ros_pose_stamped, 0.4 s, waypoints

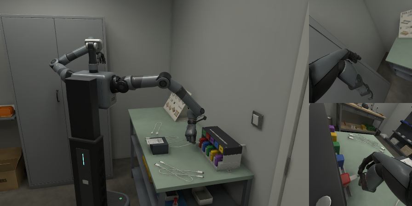R 105 -732 913, 0 -25 -97, -96 28 -8, 0, tips 14 42 106, 24 50 110, 6 45 63, -14 43 56. L 519 210 1385, 0 0 -100, -100 0 0, 96, tips 17 13 122, 29 -106 123, 6 -107 125, -18 -107 121. Base. Camera -1365 -863 1668, 92 27 -30, 28 -96 1
right_pose: {position: {x: 0.1053, y: -0.7325, z: 0.9130}, orientation: {x: 0.589, y: -0.798, z: 0.102, w: 0.075}}
right_gripper: {position: 0.0000}
right_thumb: {thumb_x: 0.0137, thumb_y: 0.0419, thumb_z: 0.1063}
right_index: {index_x: 0.0242, index_y: 0.0502, index_z: 0.1099}
right_middle: {middle_x: 0.0056, middle_y: 0.0448, middle_z: 0.0630}
right_ring: {ring_x: -0.0136, ring_y: 0.0432, ring_z: 0.0559}
left_pose: {position: {x: 0.5194, y: 0.2096, z: 1.3851}, orientation: {x: 0.707, y: -0.707, z: 0.001, w: 0.001}}
left_gripper: {position: 0.0960}
left_thumb: {thumb_x: 0.0169, thumb_y: 0.0127, thumb_z: 0.1219}
left_index: {index_x: 0.0291, index_y: -0.1060, index_z: 0.1235}
left_middle: {middle_x: 0.0056, middle_y: -0.1069, middle_z: 0.1246}
left_ring: {ring_x: -0.0180, ring_y: -0.1070, ring_z: 0.1210}
base: {forward: 0.0000, left: 0.0000, turn_left: 0.000}

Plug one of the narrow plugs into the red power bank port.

right_pose: {position: {x: 0.1154, y: -0.7430, z: 0.9130}, orientation: {x: 0.592, y: -0.795, z: 0.108, w: 0.073}}
right_gripper: {position: 0.0004}
right_thumb: {thumb_x: 0.0189, thumb_y: 0.0518, thumb_z: 0.1004}
right_index: {index_x: 0.0232, index_y: 0.0347, index_z: 0.0983}
right_middle: {middle_x: 0.0056, middle_y: 0.0449, middle_z: 0.0629}
right_ring: {ring_x: -0.0136, ring_y: 0.0432, ring_z: 0.0569}
left_pose: {position: {x: 0.5202, y: 0.2073, z: 1.3854}, orientation: {x: 0.707, y: -0.707, z: 0.000, w: 0.000}}
base: {forward: 0.0000, left: 0.0000, turn_left: 0.001}
